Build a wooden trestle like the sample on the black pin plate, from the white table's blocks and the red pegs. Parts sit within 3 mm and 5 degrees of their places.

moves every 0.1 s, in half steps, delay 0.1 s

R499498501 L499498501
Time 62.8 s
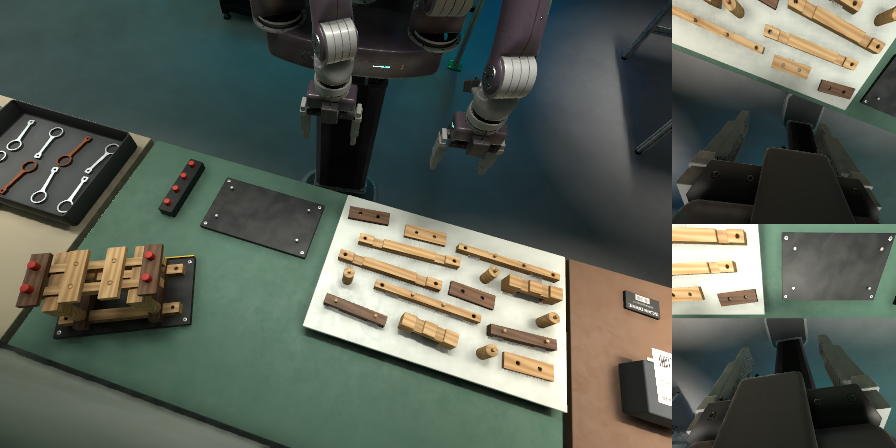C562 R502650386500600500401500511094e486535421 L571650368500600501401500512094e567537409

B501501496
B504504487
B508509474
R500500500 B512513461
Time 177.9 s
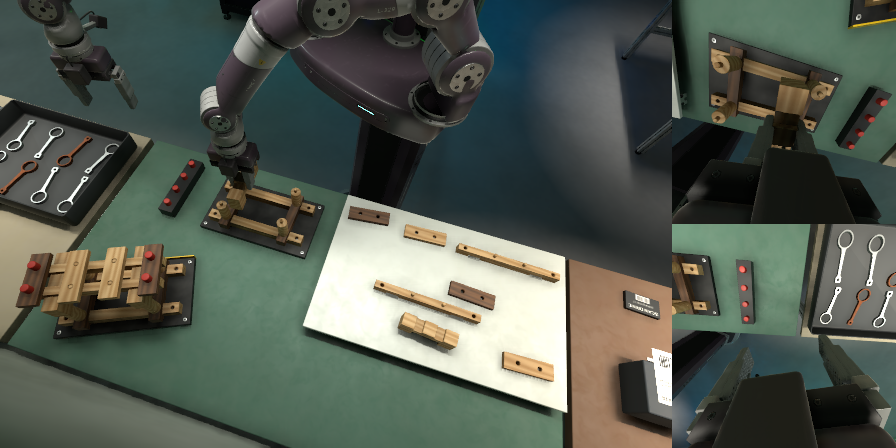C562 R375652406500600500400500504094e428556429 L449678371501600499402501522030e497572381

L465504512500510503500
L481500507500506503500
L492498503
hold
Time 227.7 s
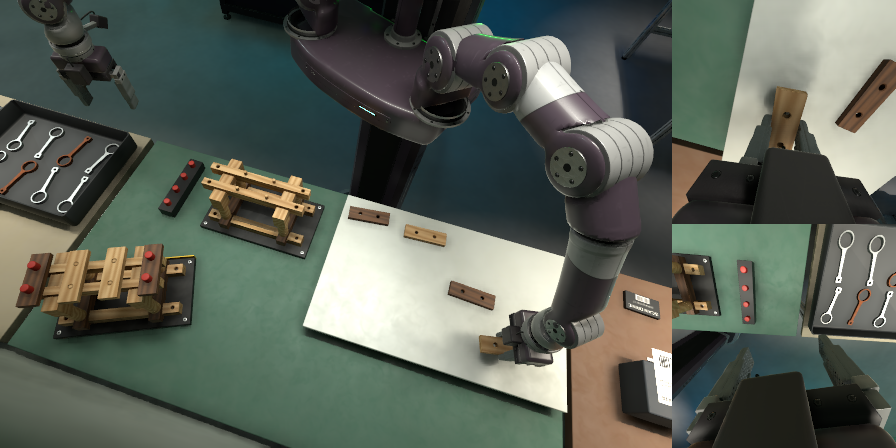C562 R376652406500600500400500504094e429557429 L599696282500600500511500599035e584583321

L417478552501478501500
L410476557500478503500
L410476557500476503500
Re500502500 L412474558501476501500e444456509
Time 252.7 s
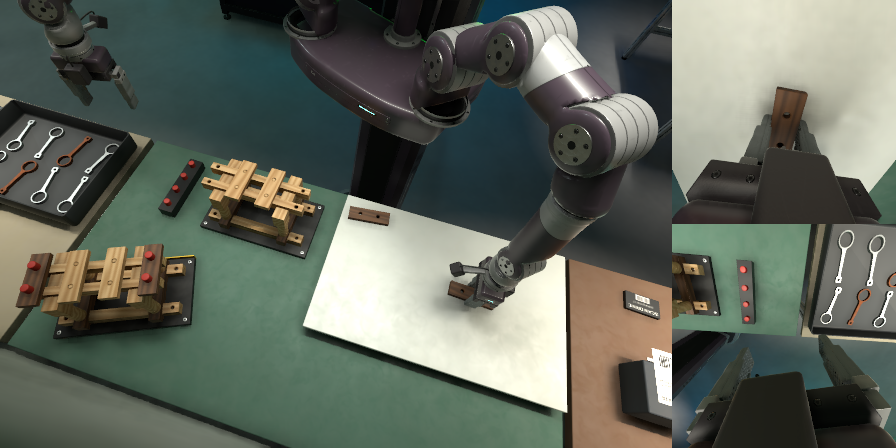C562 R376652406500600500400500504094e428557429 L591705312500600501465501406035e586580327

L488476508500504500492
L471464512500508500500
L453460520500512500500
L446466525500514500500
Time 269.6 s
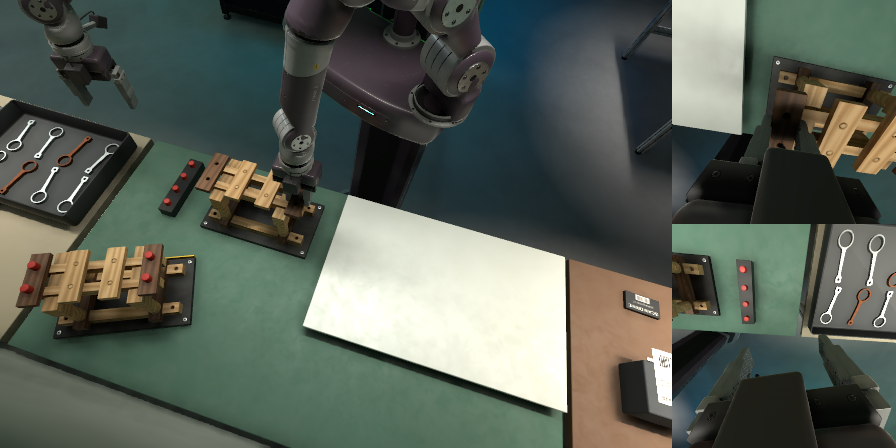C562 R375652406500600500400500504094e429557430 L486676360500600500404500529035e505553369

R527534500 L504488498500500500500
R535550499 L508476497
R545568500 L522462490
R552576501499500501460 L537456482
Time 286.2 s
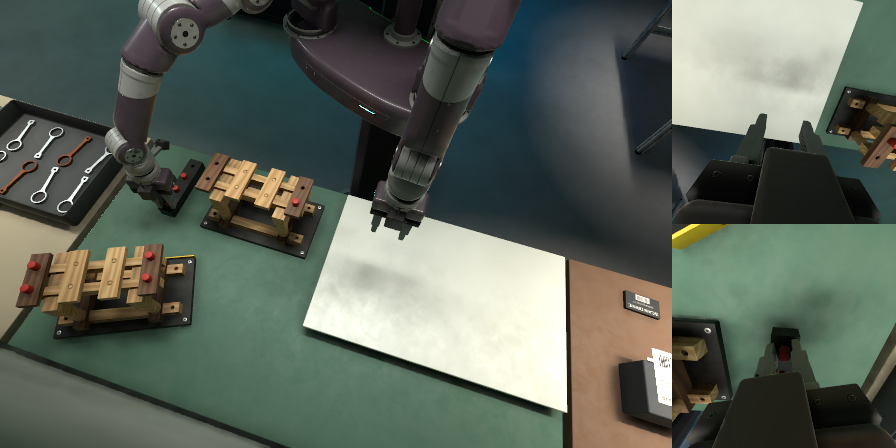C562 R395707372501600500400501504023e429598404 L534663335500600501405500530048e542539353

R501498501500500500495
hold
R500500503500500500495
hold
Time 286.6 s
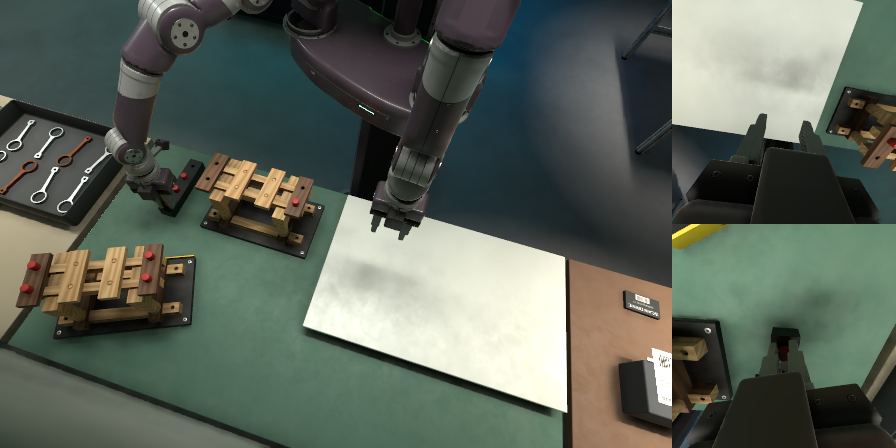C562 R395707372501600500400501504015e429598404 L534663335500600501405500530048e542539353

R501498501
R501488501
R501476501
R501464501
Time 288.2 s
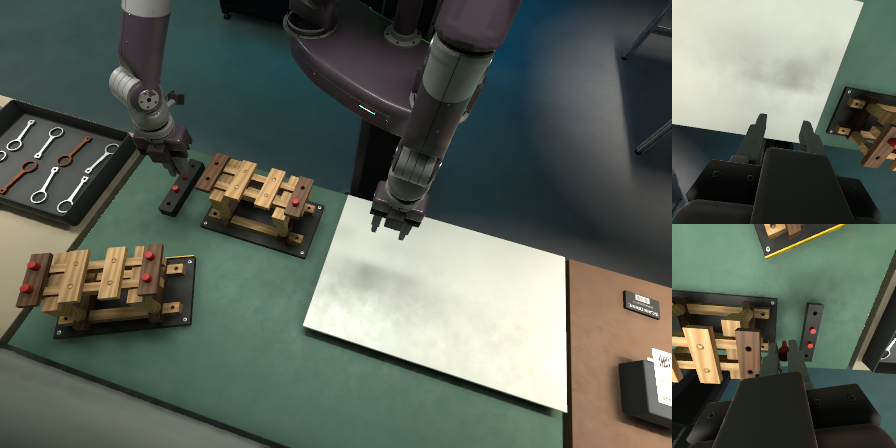C562 R418667371499600499400499504015e448557406 L534663335500600501405500530048e542539353

R552490498501500496500
R537500498
R521502500
R510502501500500500500
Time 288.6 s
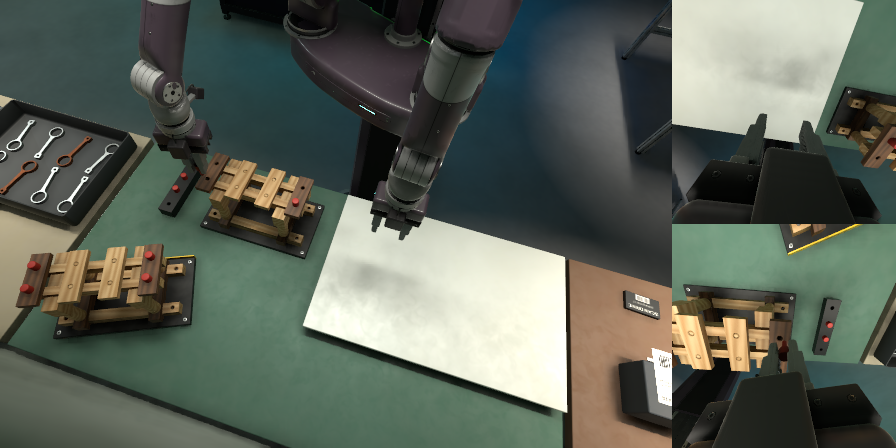C562 R429664370500600500400500504015e454553406 L535663334500600501405500530048e542539353

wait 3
R500498503
hold
hold
R503504503
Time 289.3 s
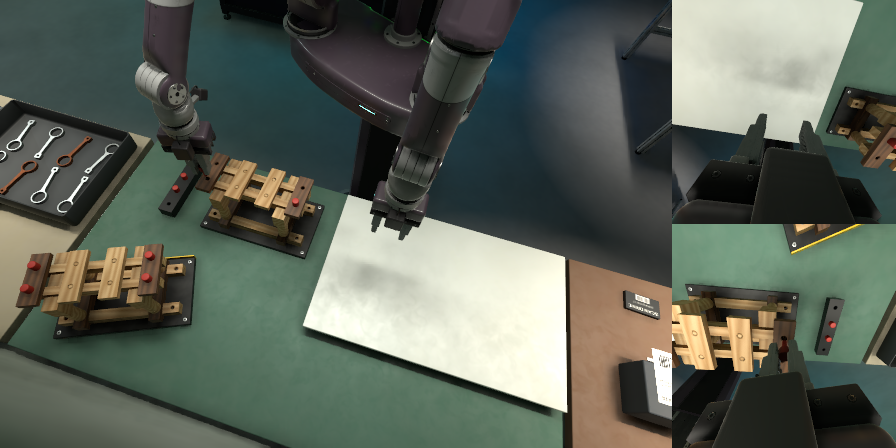C562 R431664370501600500400501504015e454553406 L534663334500600501405500530048e542539353

R503510503
R501514501
R500516503
R500516503
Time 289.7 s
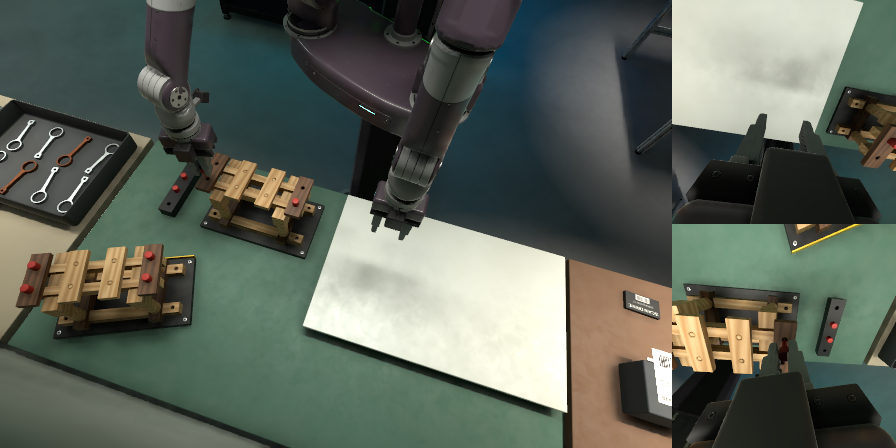C562 R431666370501600500400501504015e454554405 L535663334500600501405500530048e542539353

R501514501
R503514503 L500498503
R503512503
R500512503
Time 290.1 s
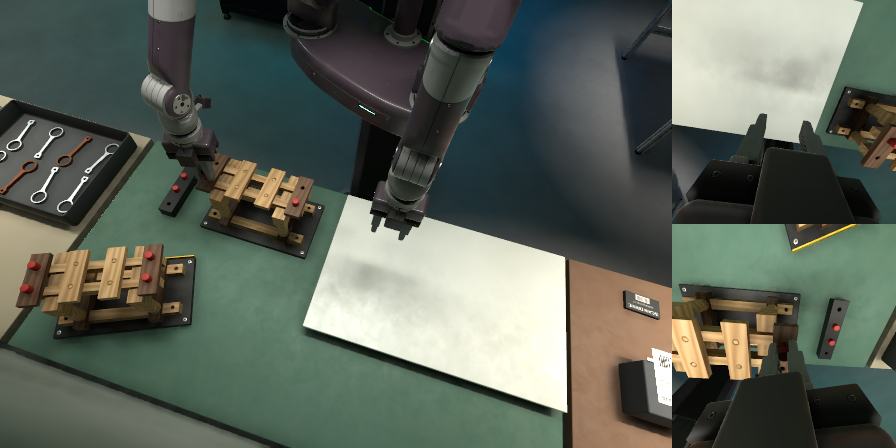C562 R431670370501600500400501504015e453556404 L534663334500600501405500530048e542539353

R500510503
R500506503
hold
hold
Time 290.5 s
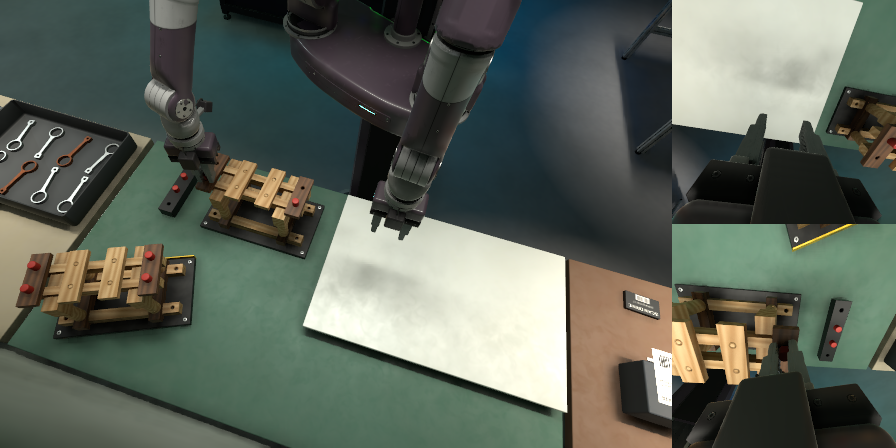C562 R431672370501600500400501504015e453558403 L534663335500600501405500530048e542539353

R501498501
hold
hold
R500498503500500500514
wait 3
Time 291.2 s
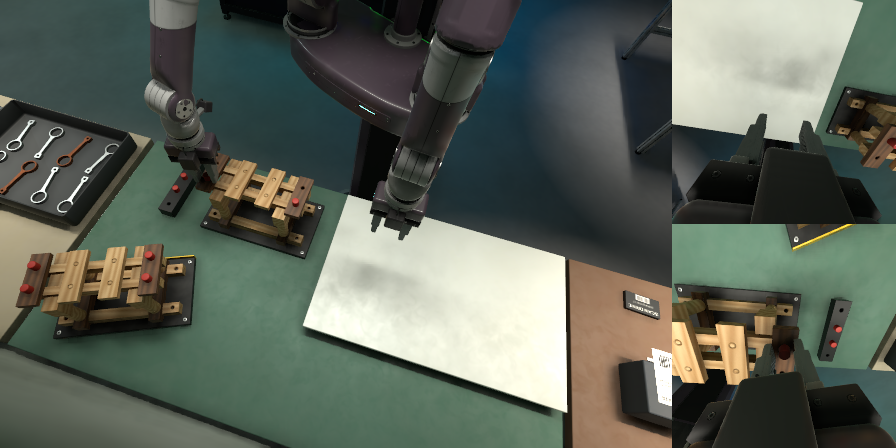C562 R431672370500600500400500504029e453558403 L534663334500600501405500530048e542539353

hold
R499488501
R497476503
R485468508
R470468516
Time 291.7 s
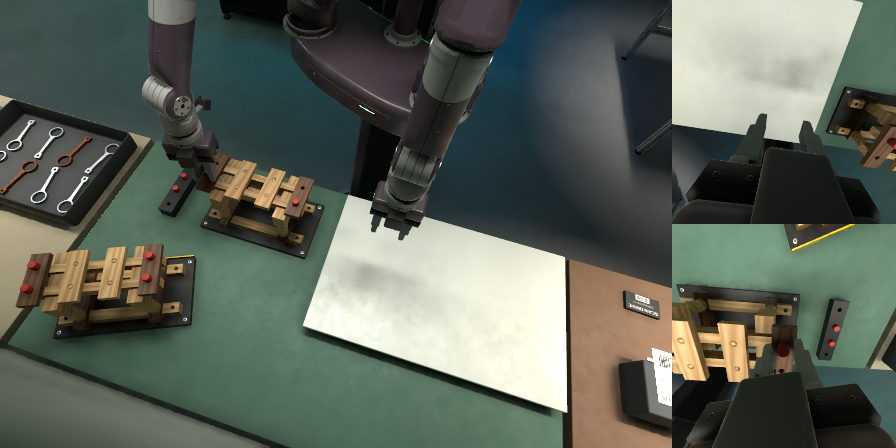C562 R430670370500600500400500504029e453556404 L534663334500600501405500530048e542539353

R446490525
R431522530
R431552530499500501500
R439572526
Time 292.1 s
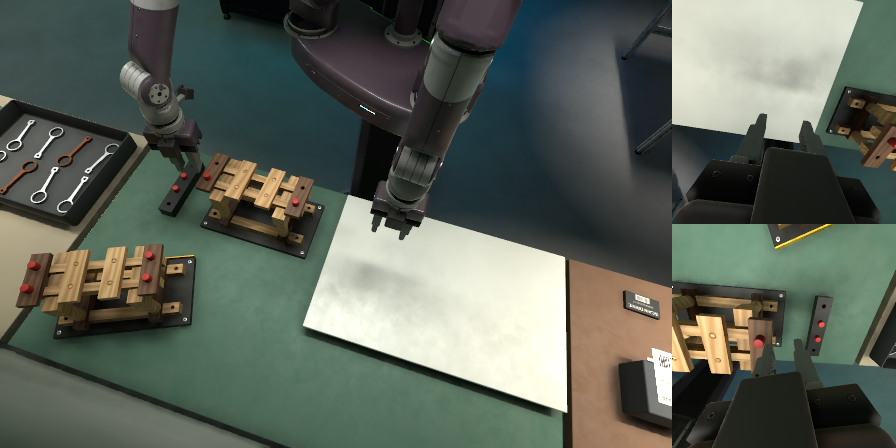C562 R420668375501600500400501504029e447557408 L535663335500600501405500530048e542539353

R446582525
R452584524
R456578523
R462570519
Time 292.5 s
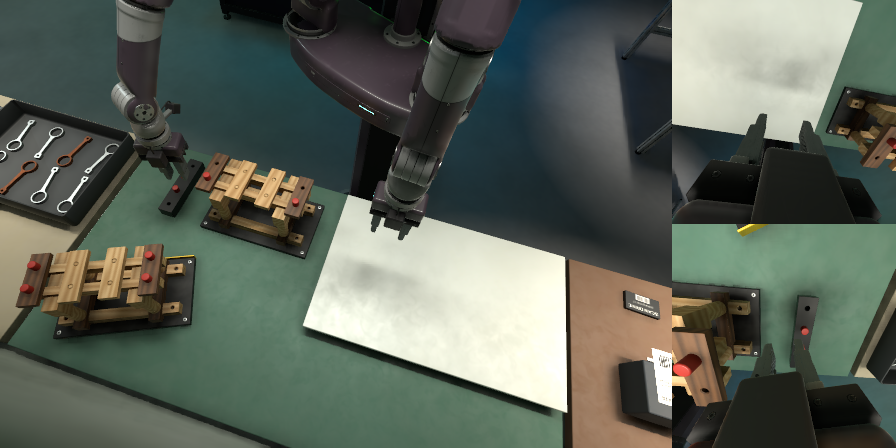C562 R407685379501600500400501504029e436571407 L534663335500600501405500530048e542539353

R468558515500500500500
R477546511
R485530508
R492516506
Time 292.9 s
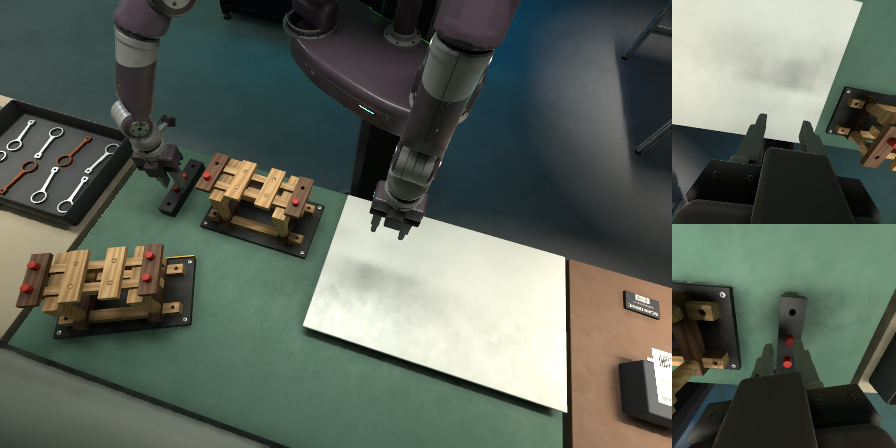C562 R400698383502600500400502504029e430584408 L534663335500600501405500530048e542539353

R497506503
hold
hold
hold
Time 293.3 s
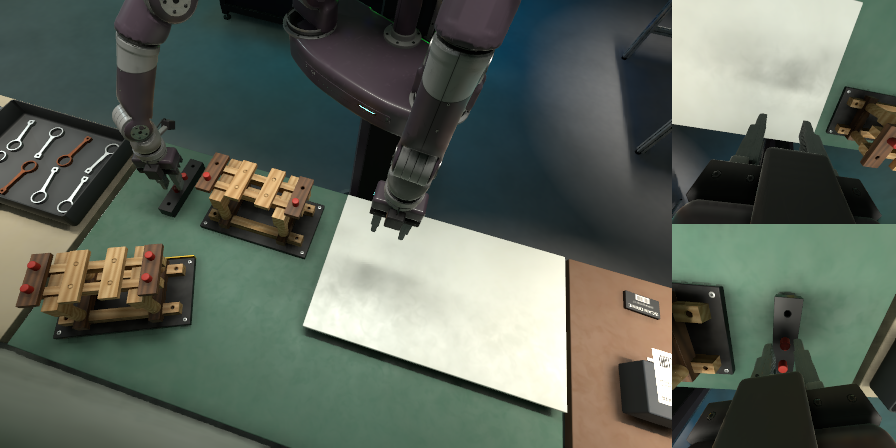C562 R399701383501600500400501504029e429586408 L534663335500600501405500530048e542539353

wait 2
R500506503
R500516503501500501500
R500522503e494518492 Le500500500
R500524500
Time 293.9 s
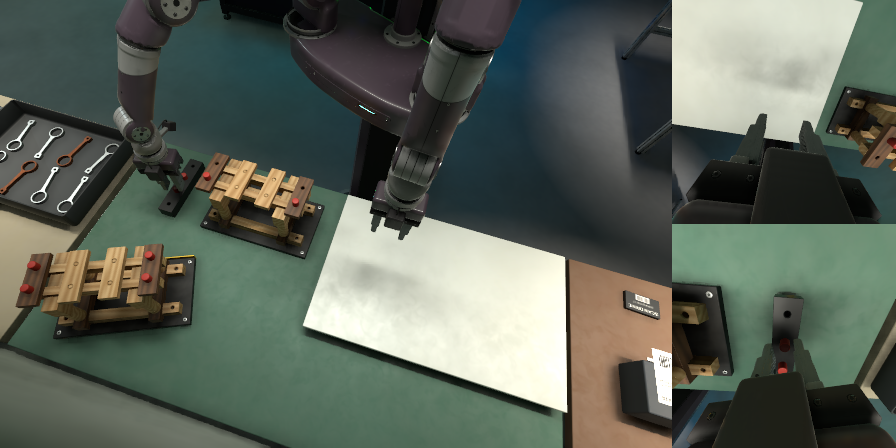C562 R399702383501600500400501504029e429588408 L534663335500600501405500530048e542539353

R501518501
R501510501
hold
hold
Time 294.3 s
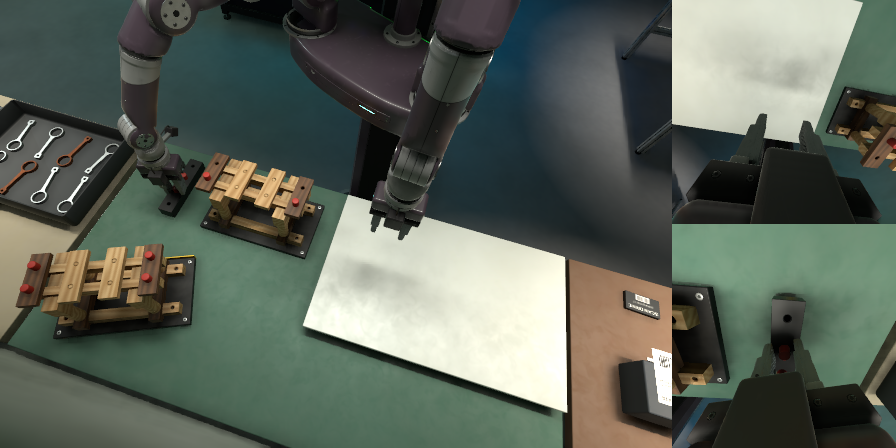C562 R399707383501600501400501503029e428591407 L534663335500600501405500530048e542539353

hold
R500498500499500501495
hold
R501498501500500500495
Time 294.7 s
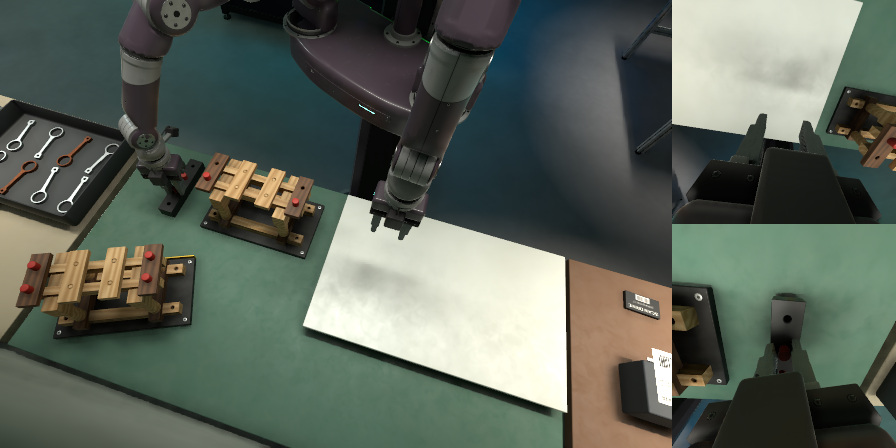C562 R398707383500600500400500504024e428591407 L534663335500600501405500530048e542539353

hold
R501498501500500500495
hold
R501498501500500500495
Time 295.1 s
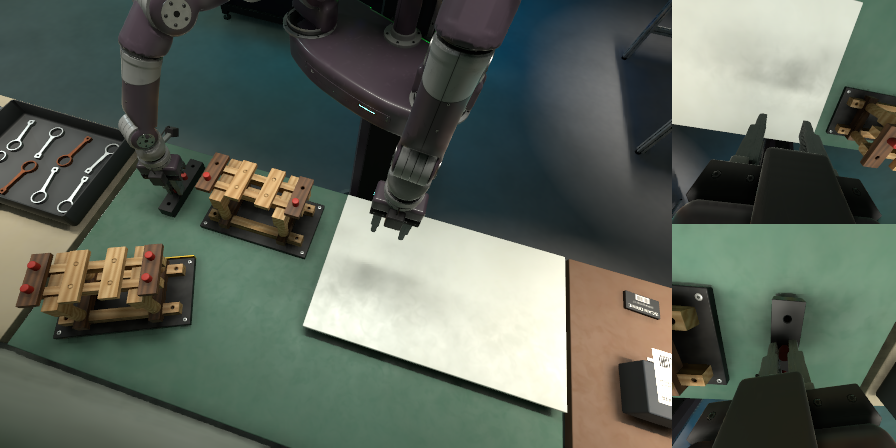C562 R399707383500600500400500504015e428592407 L534663335500600501405500530048e542539353

hold
R501492501
R501482501
R501470501
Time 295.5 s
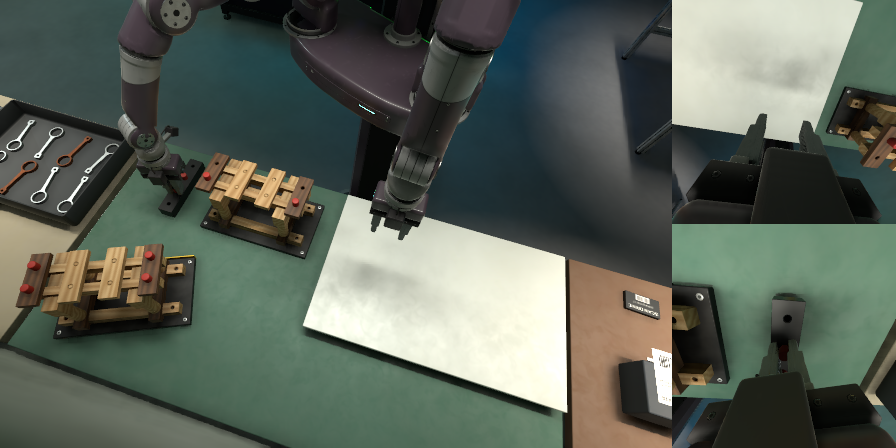C562 R399706383500600500400500504015e428591407 L534663335500600501405500530048e542539353

R501460501
R504454501
R510452501
R511462499
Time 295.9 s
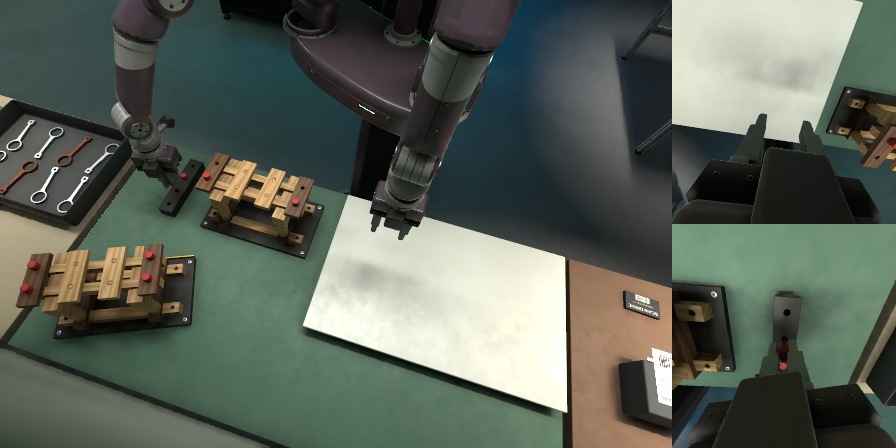C562 R399698383500600500400500504015e429584408 L534663335500600501405500530048e542539353

R507480501
hold
hold
hold
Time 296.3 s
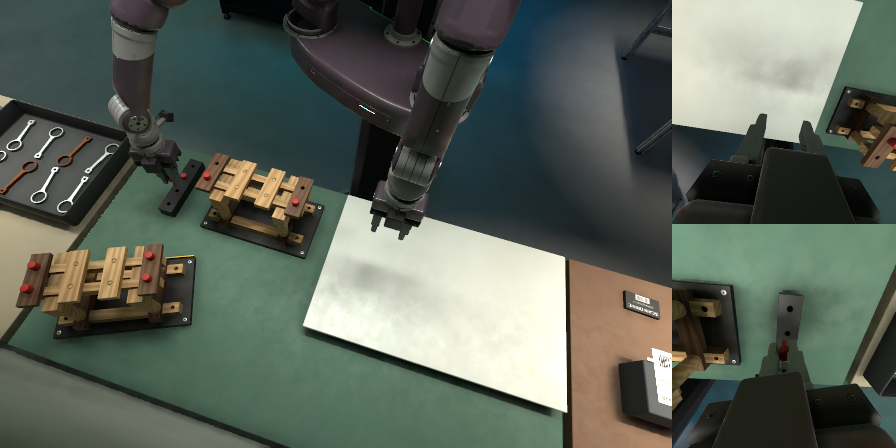C562 R400694383500600500400500503015e430579408 L534663335500600501405500530048e542539353

R508488499
R521476497
R537456495
R550436491
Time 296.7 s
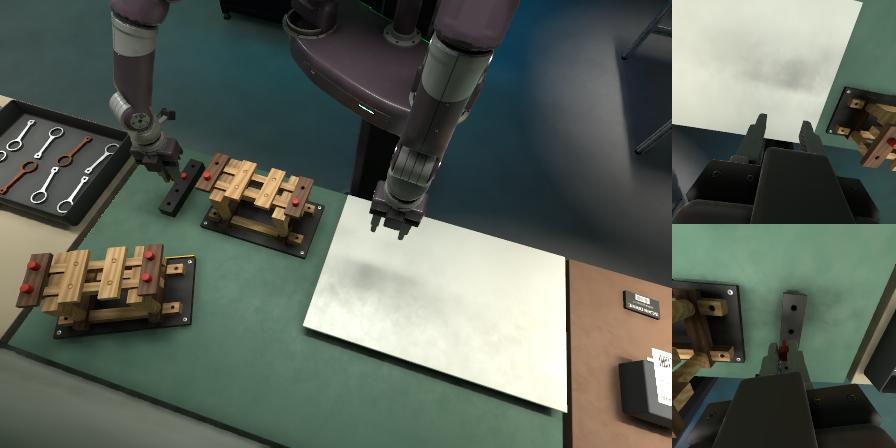C562 R403691382500600500400500504015e432577408 L534663335500600501405500530048e542539353

R562422488
R569414489
R572412488
R573416487500500497500
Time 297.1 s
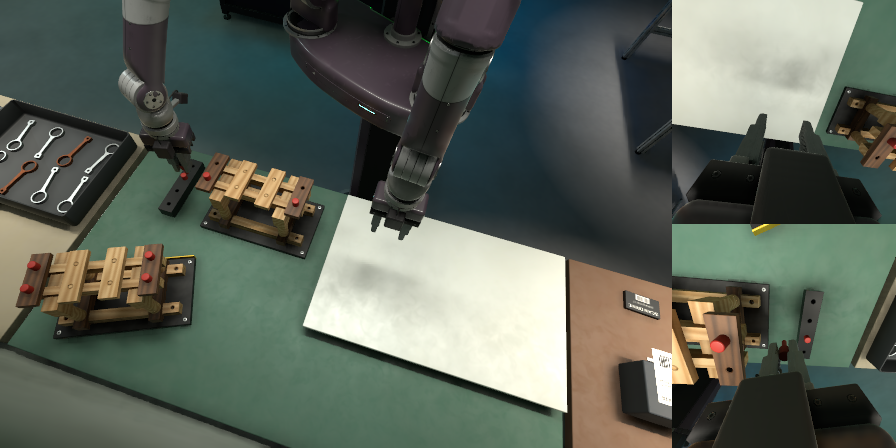C562 R414676380499600500400499504015e442561408 L534663335500600501405500530048e542539353

R584434483
R598456483
R605474481
R609486479
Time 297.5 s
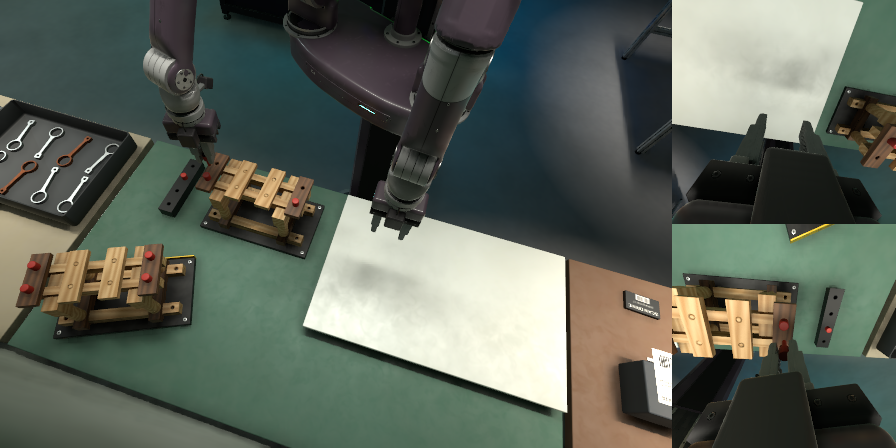C562 R435662376499600500400499504015e456548409 L534663335500600501405500530048e542539353

R611494480
R612496482
R611500480
R611504480
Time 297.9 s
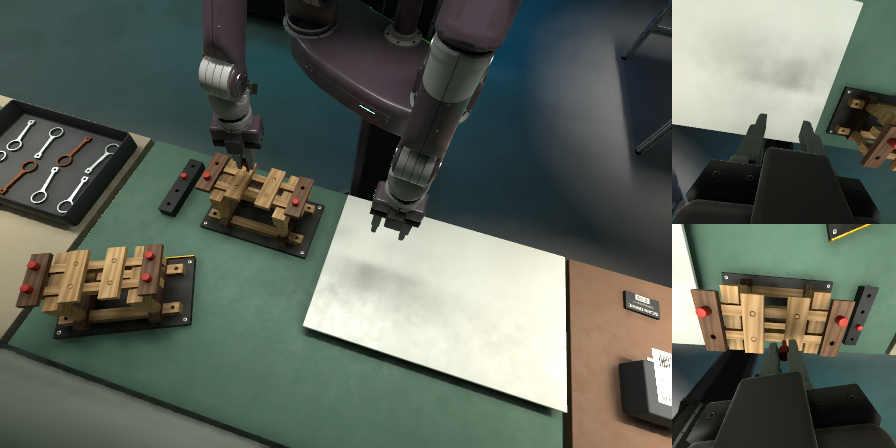C562 R459660372499600500400499504015e469544407 L534663334500600501405500530048e542539353

R605508481
R595510483
R579512487
R562510490
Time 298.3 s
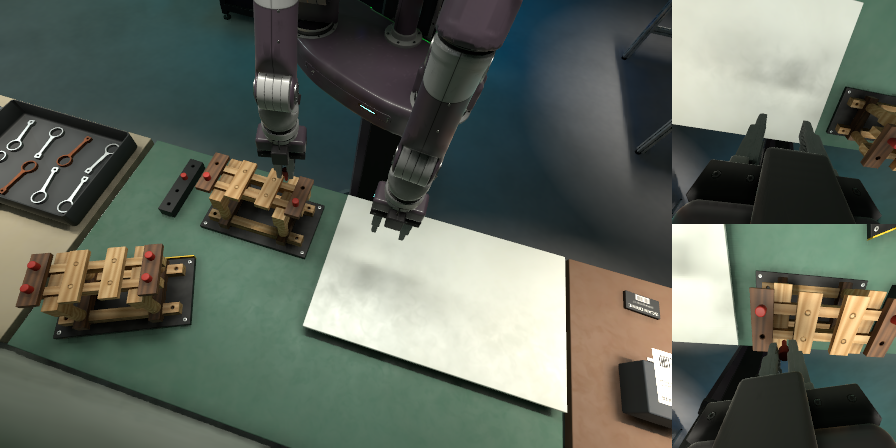C562 R480662368499600500400499504015e482545403 L535663334500600501405500530048e542539353

R541508496
R524506500
R510502501
R504498501500500500500
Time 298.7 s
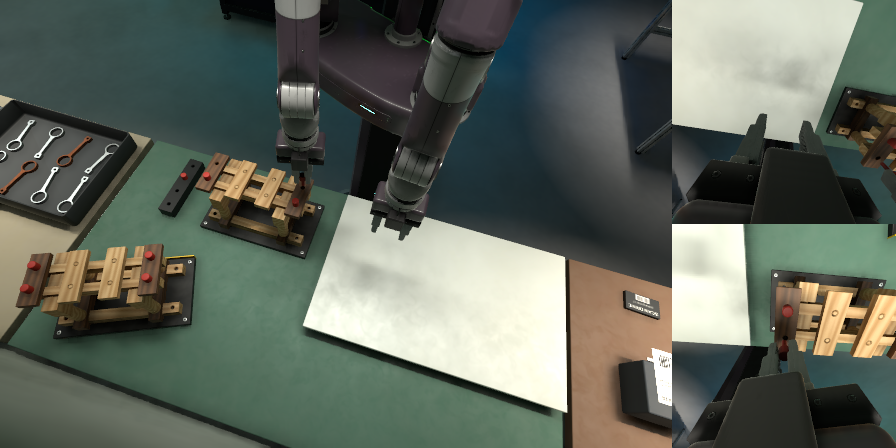C562 R488664366500600500400500504015e488547401 L535663334500600501405500530048e542539353

hold
hold
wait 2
R499500504
hold
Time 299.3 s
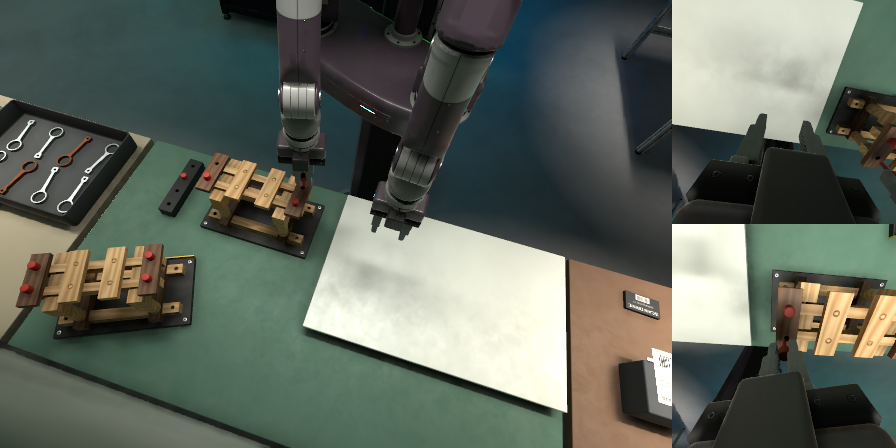C562 R488664366500600500400500504015e488547401 L534663334500600501405500530048e542539353

hold
R499498504
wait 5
R497506503
R495512503
